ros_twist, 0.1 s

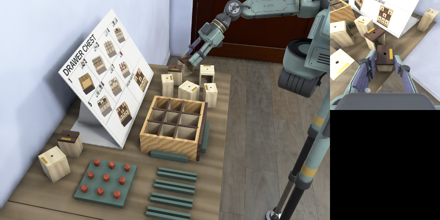R 639 -47 68, 39 69 -61, 87 -49 0, 43. Base. Camera 211 954 720, 36 -67 -65, -88 -48 0

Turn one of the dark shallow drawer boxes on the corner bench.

twist: {linear: {x: 0.000, y: 0.000, z: 0.000}, angular: {x: 0.00, y: 0.00, z: 0.00}}
gripper: {position: 0.054}
cmd_vel: {linear: {x: 0.000, y: 0.000}, angular: {z: 0.00}}
